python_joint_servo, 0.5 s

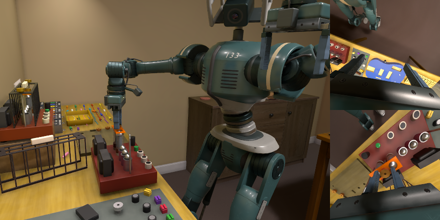R joints 80 49 -80 109 -95 94 -87, 434 -205 152, 0 0 -100, 56 83 0, 33. L joints 23 126 11 122 -42 99 -148, 252 332 408, 0 0 -100, 0 100 0, 110. Torso joints 416. Base. Camera 767 612 437, -54 -80 -25, -83 56 2
right.servo_j([1.395, 0.862, -1.403, 1.908, -1.665, 1.644, -1.511])
right.gripper.move(0.033)
left.servo_j([0.399, 2.200, 0.194, 2.131, -0.727, 1.726, -2.578])
left.gripper.move(0.110)
torso.move(0.416)
base.move(0.000, 0.000, 0.000)

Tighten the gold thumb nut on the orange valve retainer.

right.servo_j([1.432, 0.866, -1.449, 1.912, -1.652, 1.619, -2.524])
